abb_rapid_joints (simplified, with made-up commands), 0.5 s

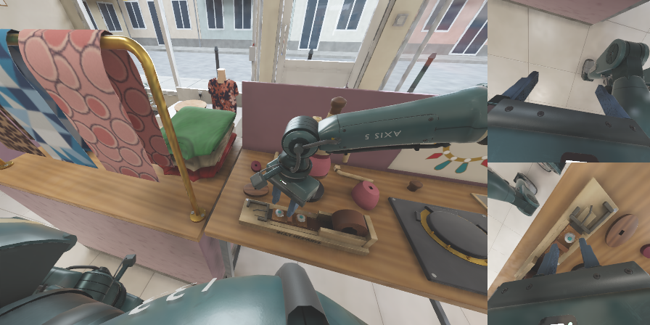R joints 112 15 -113 107 -73 69 120, 381 -14 858, 0 0 -100, 59 81 0, 39. L joints 70 88 -148 134 18 -46 79, 105 340 607, -1 0 -100, -1 -100 0, 110. Torso joints 286. Base. Camera 111 22 1223, 73 19 -65, 26 -97 0
T_ROB_R: MoveAbsJ [112.1,15.2,-112.6,106.9,-73.1,69.1,120.3], v10, fine, tool0;
T_ROB_R: g_MoveTo 39.4;
T_ROB_L: MoveAbsJ [70.1,88.1,-147.8,133.9,17.9,-45.8,78.6], v10, fine, tool0;
T_ROB_L: g_MoveTo 110.0;
Set_torso [286.0];
Set_base [0.0,0.0,0.0];

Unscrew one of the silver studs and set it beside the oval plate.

T_ROB_R: MoveAbsJ [115.4,12.4,-117.2,106.3,-69.9,64.3,158.8], v40, fine, tool0;
T_ROB_R: g_MoveTo 35.4;
T_ROB_L: MoveAbsJ [70.2,88.4,-147.8,134.1,18.1,-45.9,78.3], v10, fine, tool0;
Set_torso [285.1];
Set_base [-0.2,0.1,0.0];
